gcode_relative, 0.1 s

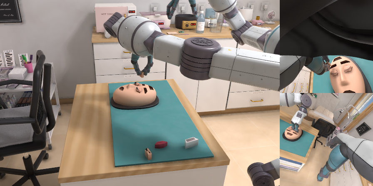R 515 -587 1158, 0 0 -100, 100 0 0, 119, tips 21 -14 152, 30 130 154, 6 130 155. L 737 -284 946, 1 -2 -100, 95 32 0, 8, tips 21 -43 153, 30 -72 154, 5 -70 155. Base. Camera 733 819 1371, 1 -90 -44, -100 -1 0

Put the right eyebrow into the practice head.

T2 G91 G1 X-2.0 Y2.2 Z-2.5 A0.1 B-0.1 C-3.2 S0.0
